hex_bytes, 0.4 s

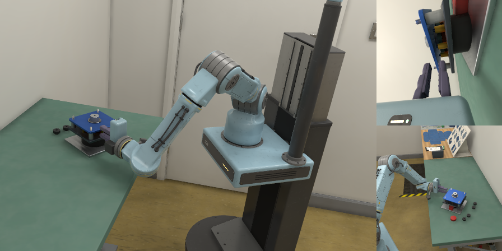R -196 619 1151, -73 0 68, 0 100 1, 16. Base. Camera 692, 5 44 90, 99 -11 0

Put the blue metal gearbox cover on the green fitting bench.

8017F294E800800800C82800800800
